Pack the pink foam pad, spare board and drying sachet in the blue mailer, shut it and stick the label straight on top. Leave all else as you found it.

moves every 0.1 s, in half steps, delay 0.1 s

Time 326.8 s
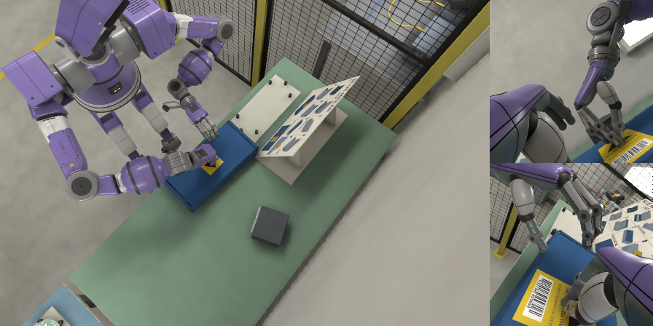C569 R468817373506600505577493564000t514545623i521550625m505550625r487551622e380762330 L471806393545565439461576553060t515491625i521416625m504416625r487415622e482770494

R493504507 L543488511511512508500
R488502510 L543488511511510508500
R483502513 L541488508511510506500
R478502518 L539488508511510506500
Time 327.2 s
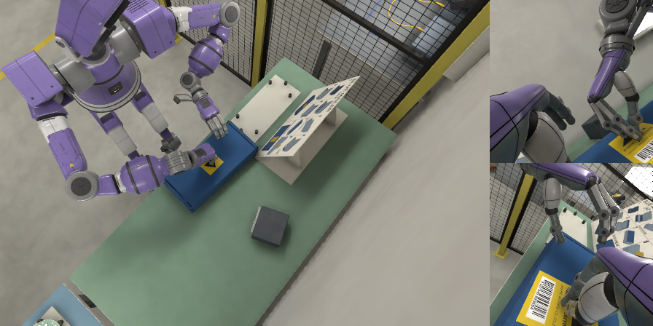C569 R467817374505600505577493564000t514545623i521550625m505550625r487551622e379762329 L479804395537572441462570561060t515491625i521416625m504416625r487415622e486755499

R476502520 L537486508513508507500
R477502522 L536486505513508507500
R482504517500500500500 L534486503513508507500
R490506508t504521490i498485493 L532488502513506507500
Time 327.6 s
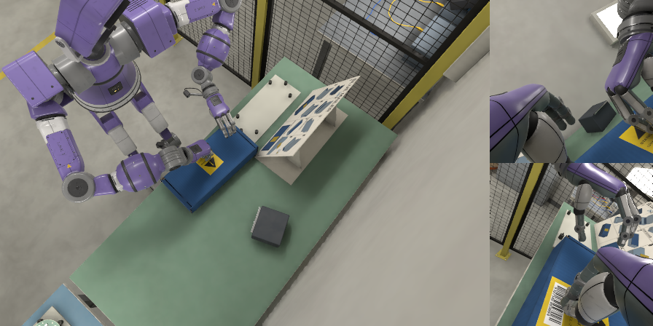C569 R463817378505600504577493564000t514545623i521550625m505550625r487551622e376762328 L487802397529579446464562570060t515491625i521416625m504416625r487415622e487743502

R493506503t505524488i498483492 L530488502515506507500
R496508501i497484492 L526486501515506507500
Ri495487493 L526486501517506508500
Ri497486493 L526484501515504507500
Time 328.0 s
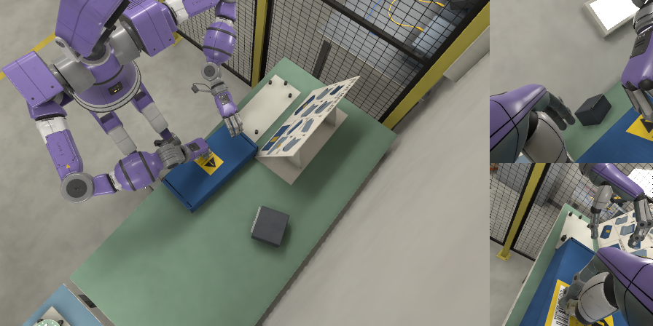C569 R461817379506600505576493564000t514546622i522548625m505550625r487551622e375763328 L493799398523585453464553577060t515491625i521416625m504416625r487415622e487735504

Ri498485492 L527484499515504507500
Ri497485493 L523486498513504507500
Rm500492496 L515490497509504506500
hold
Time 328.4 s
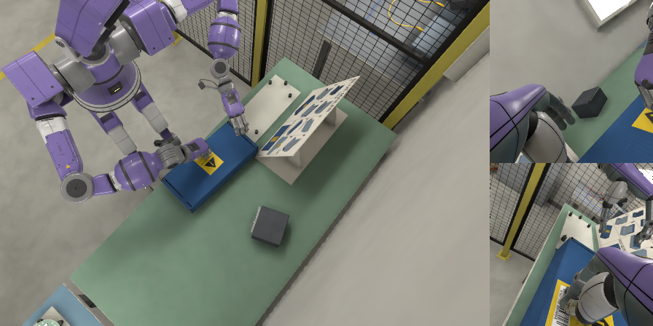C569 R461817379506600504577493564000t514547622i523548625m505550624r487551622e375763328 L497797398517591461464542583060t515491625i521416625m504416625r487415622e486731505

L502500500500500500500
hold
hold
R503504496
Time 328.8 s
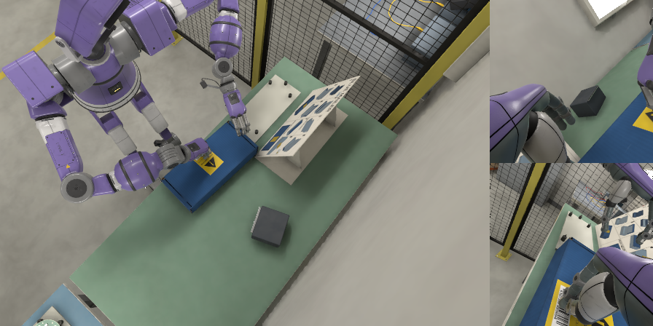C569 R462817379506600505577493564000t514547622i523548625m505550625r487551622e375763328 L498796398516591462465541584060t515491625i521416625m504416625r487415622e486730505

R506502491
R516502483
R526502475
R530502471
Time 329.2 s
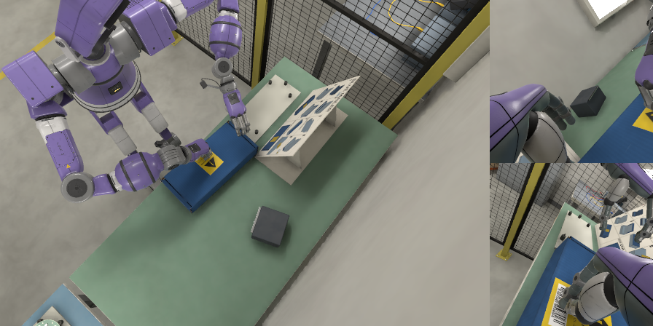C569 R463817378505600504576493564000t514547622i523548625m505550625r487551622e376763328 L498796398516591462465541584060t515491625i521416625m504416625r487415622e486730505

R533502468
R533502468
R533502468
R533502470
